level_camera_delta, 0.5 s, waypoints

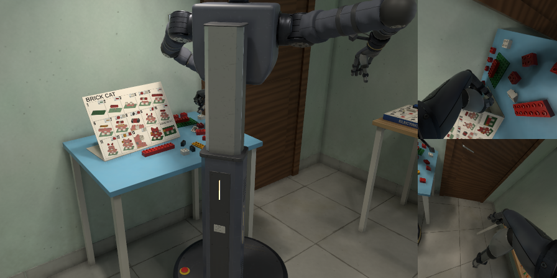R 610 349 1474, 0 100 0, -2 0 100, 96, tips 15 -12 123, 21 106 124, 4 106 125, -13 107 122, -28 104 102. L -55 609 1828, -50 83 -27, 48 1 -88, 0, tips 15 -37 124, 17 -52 126, 7 -44 74, -10 -40 66, -21 -39 59. Base. Camera 722, 0 39 92, 100 1 0

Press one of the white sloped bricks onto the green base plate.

R500500499t500500500 L518509474512518472531t500522500i499473500m500500500r500500500l500500500 B500500500
